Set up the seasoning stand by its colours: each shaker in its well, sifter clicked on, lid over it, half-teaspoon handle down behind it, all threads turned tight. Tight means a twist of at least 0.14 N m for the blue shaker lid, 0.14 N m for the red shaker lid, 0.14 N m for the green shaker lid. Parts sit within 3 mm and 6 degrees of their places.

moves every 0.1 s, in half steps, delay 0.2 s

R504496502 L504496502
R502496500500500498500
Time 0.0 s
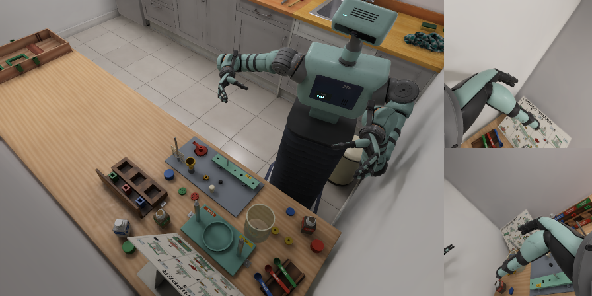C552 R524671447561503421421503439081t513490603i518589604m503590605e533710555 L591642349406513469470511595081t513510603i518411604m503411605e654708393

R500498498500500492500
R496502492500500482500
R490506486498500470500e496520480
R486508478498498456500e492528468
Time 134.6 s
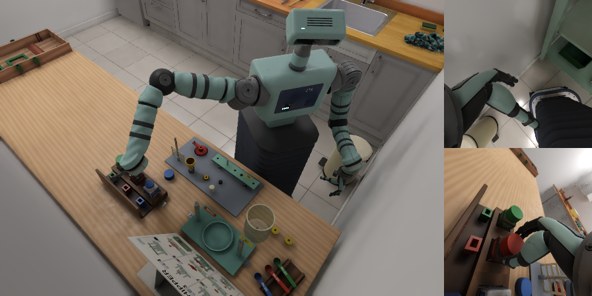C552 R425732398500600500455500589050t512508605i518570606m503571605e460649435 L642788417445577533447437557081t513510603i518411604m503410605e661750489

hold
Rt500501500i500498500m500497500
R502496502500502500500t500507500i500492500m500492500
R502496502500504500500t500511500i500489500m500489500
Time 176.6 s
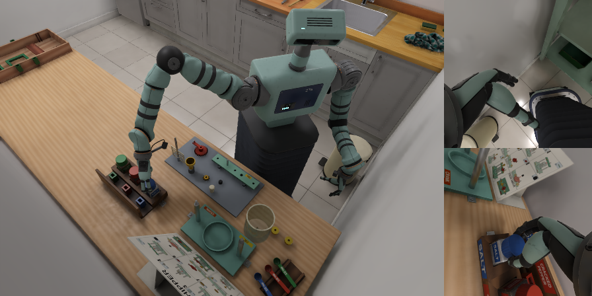C552 R442733384502600500498500400041t504513604i521566605m503567605e468632441 L641788416445577533447437557081t513510603i518411604m503410605e661750489

R502478502500494500500t506497501i498504500m500502500
R500478502500486502500t504500501i499500500
R500478502500478502500t503501500
R502478502500472500500
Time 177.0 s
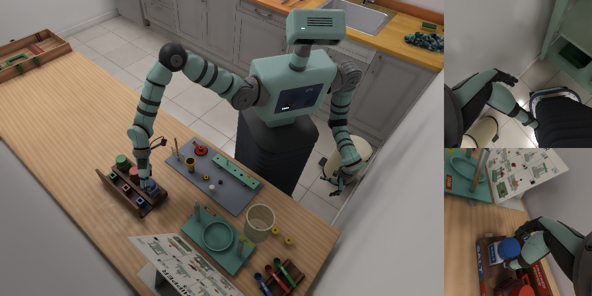C552 R442728384501600500501500400056t510505604i519573606m503574605e470629441 L642788416445577533447437557081t513510603i518411604m503410605e661750489

R502478504500468500500
R502480504500466500500
R502480502500466500500
R502478502500468500500
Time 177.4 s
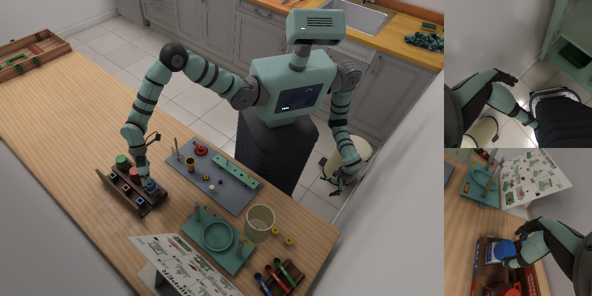C552 R442724384501600500523500403054t513506604i518573606m503573605e471629440 L641788416445577533447437557081t513510603i518411604m503410605e661750489

R502478502500468500500
R502478502500468500500
R500478502500466500500
R500478502498466500500
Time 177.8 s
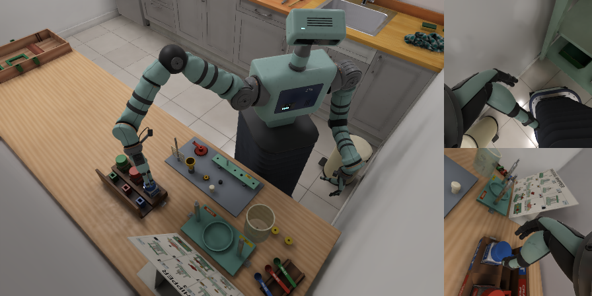C552 R442720384500600501546500411054t513506604i518573606m503573605e471629439 L641788416445577533447437557081t513510603i518411604m503410605e661750489

R502480502498468500500
R502480502500470500500
R502478502500476500500
R502478502500482500500
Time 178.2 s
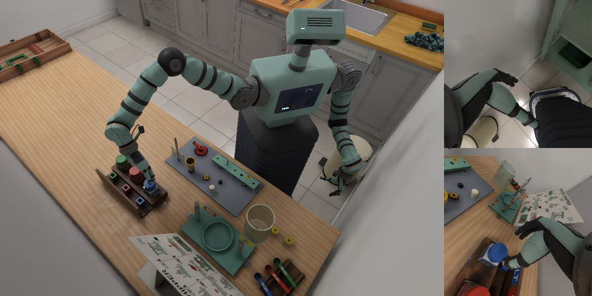C552 R442716384500600500567500426054t513506604i518573606m503573605e470631438 L641788416445577533447437557081t513510603i518411604m503410605e661750489

R502484502500490500500
R502490502500496500500
hold
hold
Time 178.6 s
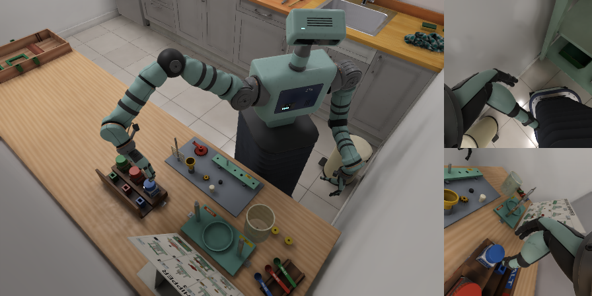C552 R442713384500600500575500434054t513506604i518573606m503573605e469632437 L642788416445577533447437557081t513510603i518411604m503410605e661750489

hold
R502492502 L502494502
R502480502498500500500e496486506 L502482500e504482500
R500466502e494472508 L502468500e506466500
R500454504e494462508 L502456502e506454500
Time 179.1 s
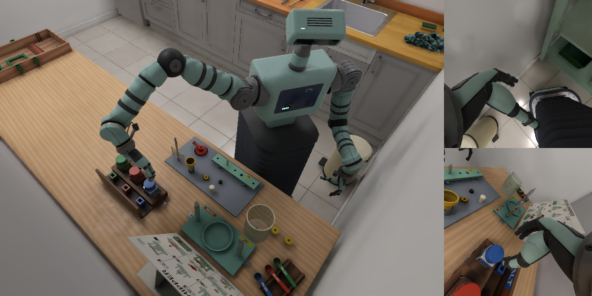C552 R442712384500600500576500434054t513506604i518573606m503573605e469632437 L642787416445577533447437557081t513510603i518411604m503410605e661750489

R502448506e496458508 L500448504e506454500
R502446504e498456508 L500446502e504454500
R502454502e496460506 L502454500e504454500
R502460500e494462504 L502460500e504454502
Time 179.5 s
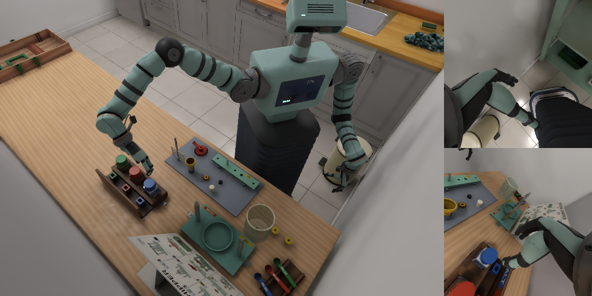C552 R442702384500600499575499434054t513506604i518573606m503573605e469624439 L642777416445577533447437557081t513510603i518411604m503410605e662742489

R502458500e494462504 L500458502e504454502
R502456502e496460504 L500456502e504454502
R502456502e496460504 L502458502e506454500
R502456502e496462504 L502460502e506454500
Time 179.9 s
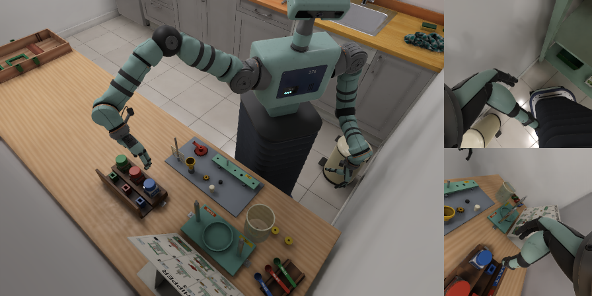C552 R442693384500600500575500434054t513506604i518573606m503573605e468615440 L641768416445577533447437557081t513510603i518411604m503410605e663731489

R502456502e496462502 L502460502e508454500
R502464500e494464500 L502466502e508454500
R502476500e492472498 L502478502e508458502
Le508478500
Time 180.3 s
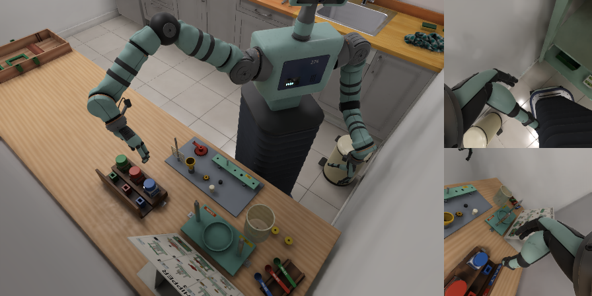C552 R442684384500600499576499434054t513506604i518573606m503573605e467606441 L642759417445577533447437557081t513510603i518411604m503410605e665721489

hold
hold
hold
hold
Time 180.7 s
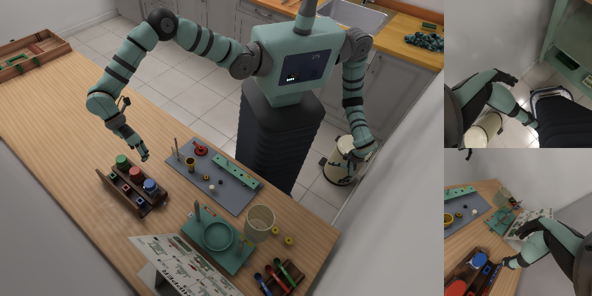C552 R442683384500600499576500434054t513506604i518573606m503573605e466602441 L642758417445577533447437557081t513510603i518411604m503410605e666716489

R510496500500498494500t500504500i499497500m500497500
R518496496498498486500t500505500i499498500m500499500
R530500490498496478500t501515499i499492499m500495499 L500496500
R546502486496494474500t500501500i500499500m500499500
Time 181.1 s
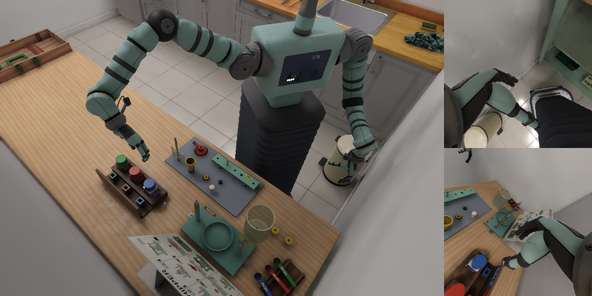C552 R443682383503600499576497435052t513508604i518571606m503572605e466603441 L642758417445577533447437557081t513510603i518411604m503410605e666716489

R562504480496494472500t500511499i500492499m500495499
R578506475498494470500t499494500i500502500m500499500
R592508471498494470500
R600508467496494470500
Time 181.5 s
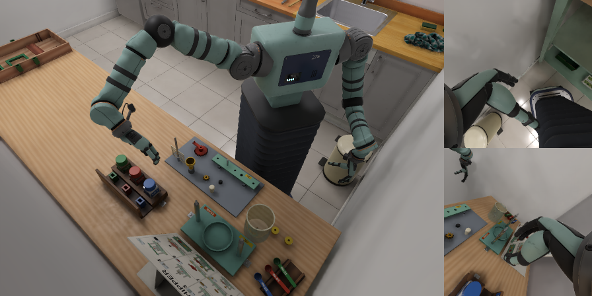C552 R455684379523597498576480438038t513516604i517566605m503568605e464607440 L641757416445577533447437557081t513510603i518411604m503410605e666716489

R602508467496494470500
R602510467498494468500
R602510467498496468500
R602510465498496470500
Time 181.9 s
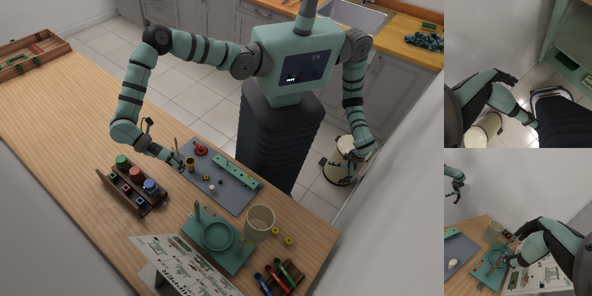C552 R477686372545589498573462442046t512510604i517569605m503568605e461612438 L642757416445577533447437557081t513510603i518411604m503410605e666716489

R600510461500502472500
R598510455500510474500
R592510447502518478500
R584510439502526480500
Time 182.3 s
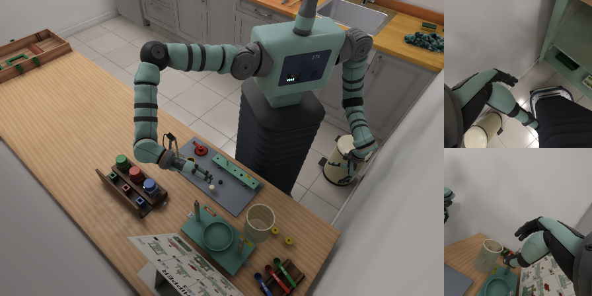C552 R499689363564577498563447443046t512510604i517569605m503568605e458624433 L641757416445577533447437557081t513510603i518411604m503410605e666716489

R568510437502530486500
R554510438504534492500
R542506440506536500500
R530504444508538506500
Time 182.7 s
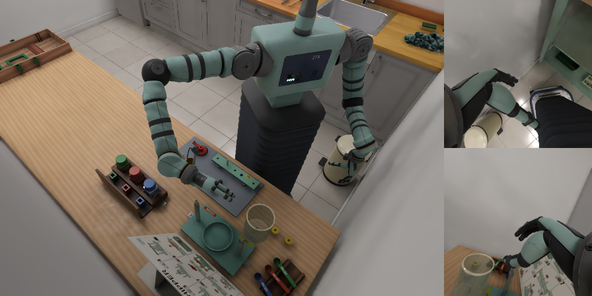C552 R516691349572569487544442432046t512510604i517569605m503568605e458636428 L642757416445577533447437557081t513510603i518411604m503410605e666716489

R524504446508538508500
R524506448508538508500
R524506450510538508500
R524508452512538508500
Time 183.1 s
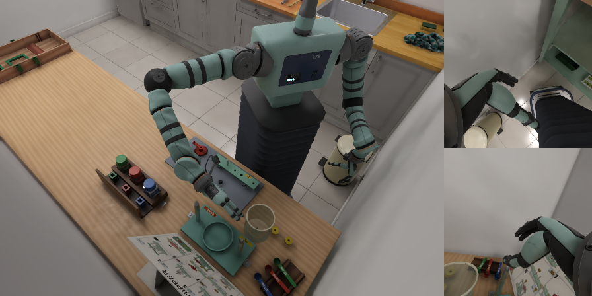C552 R523693336564572473525447419046t512510604i517569605m503568605e459642424 L642757416445577533447437557081t513510603i518411604m503410605e666716489

R522508450512538506500
R518508450512538504500
R522508452512538504500
R528510452512538504500
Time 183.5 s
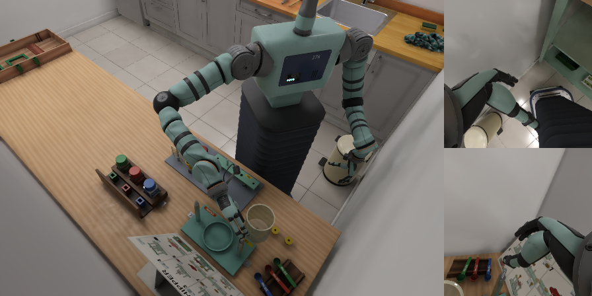C552 R528696324553577464504456410046t512510604i517569605m503568605e463664423 L641757416445577533447437557081t513510603i518411604m503410605e666716489

R532514454512540504500
R534518458512538504500
R536522462512538502500
R540526470512538500500
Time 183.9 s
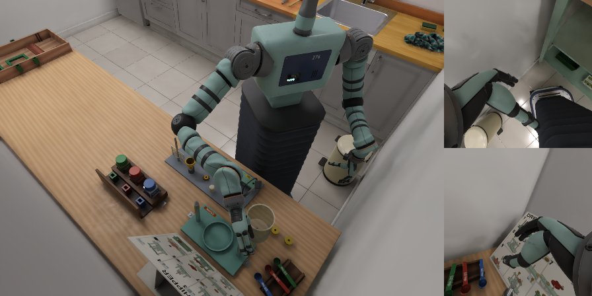C552 R534699313541582459479465409046t512510604i517569605m503568605e477682415 L642757416445577533447437557081t513510603i518411604m503410605e666716489

R542532484512538500500
R540538496512538498500
R536540510512538498500
R534542520512536498500
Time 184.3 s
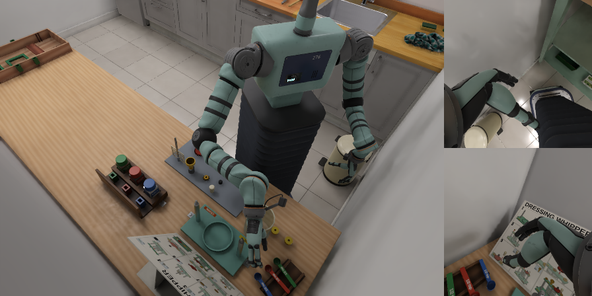C552 R542706307530585457455474415046t512510604i517569605m503568605e495691407 L642757416445577533447437557081t513510603i518411604m503410605e666716489

R528544526512536496500
R524546526512538494500e564522506
R520548526510538494500
R516548522510536494500
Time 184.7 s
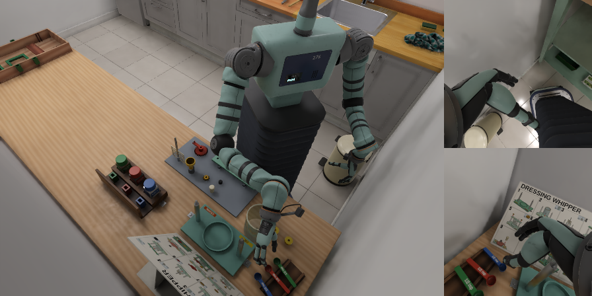C552 R549717311521588458432483429046t512510604i517569605m503568605e512698407 L642757416445577533447437557081t513510603i518411604m503410605e666716489

R512550518510534492500
R508552514508536492500
R506556508508534492500
R504554502508530492500
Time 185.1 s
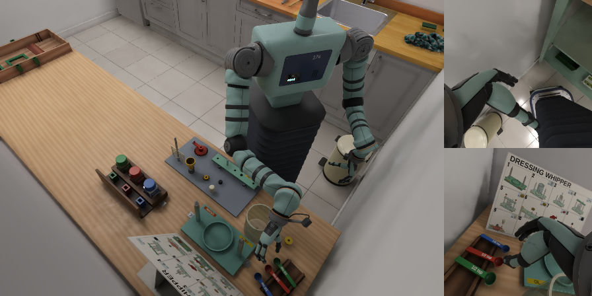C552 R552728315516590460414492449046t512510604i517569605m503568605e525702408 L642757416445577533447437557081t513510603i518411604m503410605e666716489

R502542500506526494500
R500528500504520494500
R500516502502510496500
R498506502500504498500
